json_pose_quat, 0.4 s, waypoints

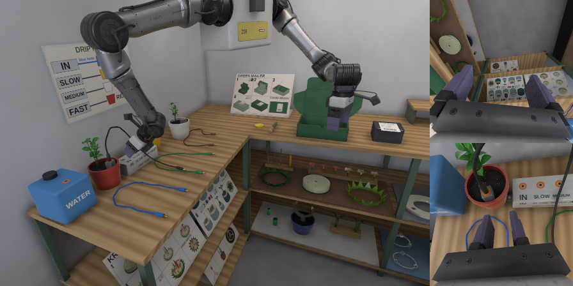R -100 -553 151, -67 -34 -66, -45 90 0, 30. L 478 -10 221, 0 0 -100, 0 -100 0, 94. Camera 755 -914 551, -66 63 -41, 71 70 -6
{"right": {"position": [-0.100, -0.553, 0.151], "rotation": [0.401, 0.208, -0.887, 0.095], "gripper": 0.030}, "left": {"position": [0.478, -0.010, 0.221], "rotation": [0.000, -1.000, 0.000, 0.000], "gripper": 0.094}}

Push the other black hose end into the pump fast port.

{"right": {"position": [-0.062, -0.447, 0.130], "rotation": [0.191, 0.186, -0.963, 0.038]}}
